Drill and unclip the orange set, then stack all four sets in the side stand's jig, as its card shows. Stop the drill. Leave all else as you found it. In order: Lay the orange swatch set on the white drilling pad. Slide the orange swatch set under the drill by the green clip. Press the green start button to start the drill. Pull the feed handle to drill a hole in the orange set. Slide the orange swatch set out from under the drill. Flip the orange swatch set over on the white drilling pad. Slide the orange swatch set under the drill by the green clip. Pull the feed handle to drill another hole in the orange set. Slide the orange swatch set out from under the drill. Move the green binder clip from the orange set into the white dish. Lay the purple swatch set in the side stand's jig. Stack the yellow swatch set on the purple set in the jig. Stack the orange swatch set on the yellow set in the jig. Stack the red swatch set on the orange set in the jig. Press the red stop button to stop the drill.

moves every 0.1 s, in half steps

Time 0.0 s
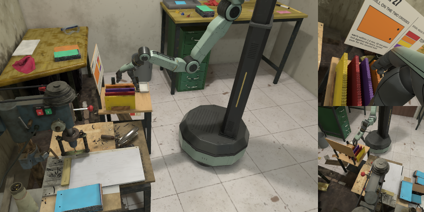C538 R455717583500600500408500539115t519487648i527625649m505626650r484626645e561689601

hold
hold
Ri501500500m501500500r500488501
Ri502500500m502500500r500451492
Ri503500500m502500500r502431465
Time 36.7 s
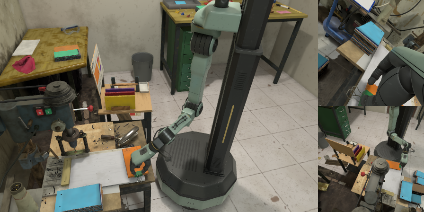C538 R485763437489599499404490472015t519533649i521580650m508553590r487549580e562720524

R499516498
R499534498
R497536500
R498530501
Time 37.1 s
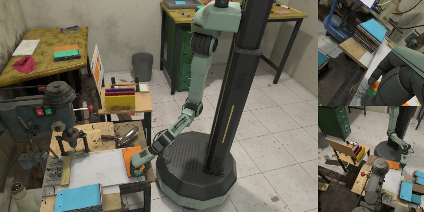C538 R484769437489599500405490472015t519533649i521580650m508553590r487549580e562720524

R501524502
R501518502
R500510500
R500504500
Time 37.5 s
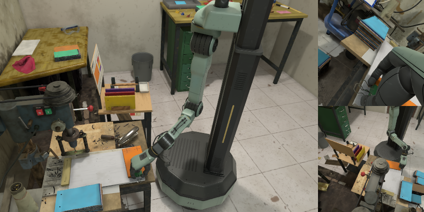C538 R484773437489599499405490472014t520533649i521580650m508553590r487549580e562720524

Rt500499500
hold
Rt500501500i500499500
Rt500504500i500496500
hold
R500502500t499504500i500496500
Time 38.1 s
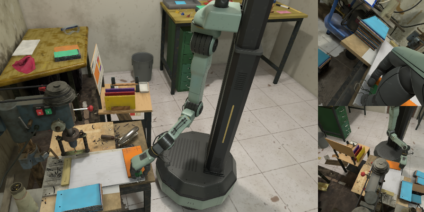C538 R484773437489599499405490472010t520535649i521577650m508552590r487549580e562720524

Rt499504500i500496500
Ri501496500
Rt500504500i501495500
Rt500504500i501496500
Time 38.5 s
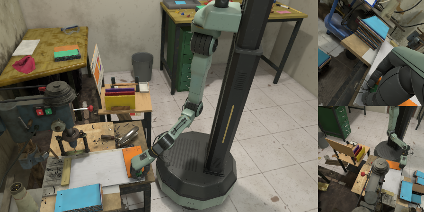C538 R484773437489599499405490472004t520539649i522572650m508552590r487549580e562720524

Rt500504500i500496500
Rt500504500i500496500
Rt499504500i500496500
Rt499500500
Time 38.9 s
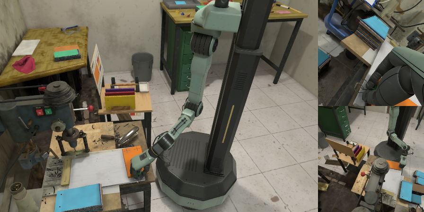C538 R484773437489599499405490472000t520543649i522568651m508552590r487549580e562720524

Rt500504498i501496498m500500499r500500499
Rt501509497i502491497m500500496r500500496
Rt501514496i502489496
Rt501512496m500500496r500500496
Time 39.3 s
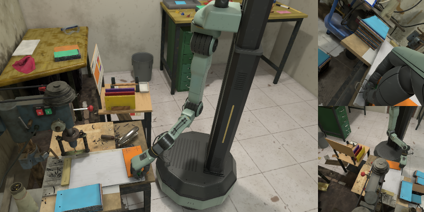C538 R484773437489599499405490472000t520546648i522565650m508552586r487549576e562720524

Ri501490496m500500496r500500497
R500500500m500500496r500500497
Rm500500496r500501497
R500502500m500500496r500501497
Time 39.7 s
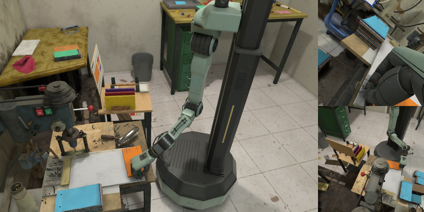C538 R484774437489599499405490472000t520547647i522564649m508553581r487549572e562720524

hold
Rm500500497r500501497
hold
Rm500501498r500501498
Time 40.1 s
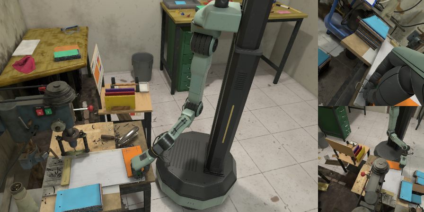C538 R484774437489599499405490472000t520547647i522564649m508553577r487551569e562720524

hold
R494500499
R475500497
R451500493498502501500
R431500490t500508498i501493498m500500499r500501499
